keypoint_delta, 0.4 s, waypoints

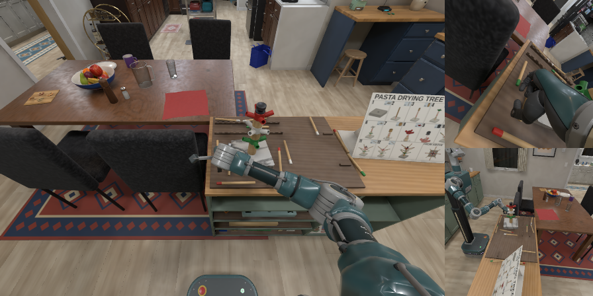R -16 622 424, 0 100 0, -6 0 100, 11, tips 17 28 106, 17 66 108, 7 43 74, -9 40 66, -21 39 59. Base. Head 0 50. Camera 668, 0 77 64, 100 0 0

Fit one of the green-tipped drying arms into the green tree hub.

R508496513475501527498498515t500500500i500500500m500500500r500500500l499500499 B500500500 E499500
